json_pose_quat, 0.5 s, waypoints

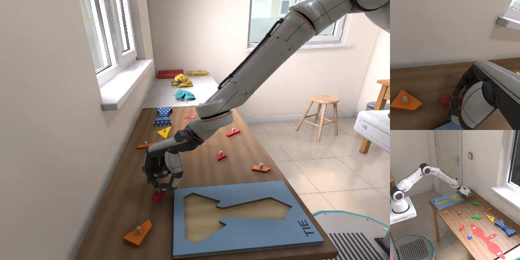R 857 85 43, 19 27 -94, 82 -57 0, 0, tips 24 51 154, 26 78 156, 9 62 103, -14 57 92, -30 56 83. Base. Camera 726 580 476, 3 -90 -43, -100 -1 -4
{"arm": {"position": [0.857, 0.085, 0.043], "rotation": [0.077, -0.875, -0.455, -0.148], "gripper": 0.000, "thumb": [0.024, 0.051, 0.154], "index": [0.026, 0.078, 0.156], "middle": [0.009, 0.062, 0.103], "ring": [-0.014, 0.057, 0.092], "little": [-0.030, 0.056, 0.083]}, "base": [0.000, 0.000, 0.000]}

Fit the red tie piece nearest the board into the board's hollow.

{"arm": {"position": [0.856, 0.085, 0.049], "rotation": [0.078, -0.875, -0.456, -0.146], "thumb": [0.025, 0.059, 0.152], "index": [0.027, 0.071, 0.154], "middle": [0.009, 0.062, 0.095], "ring": [-0.014, 0.057, 0.085], "little": [-0.029, 0.057, 0.077]}}
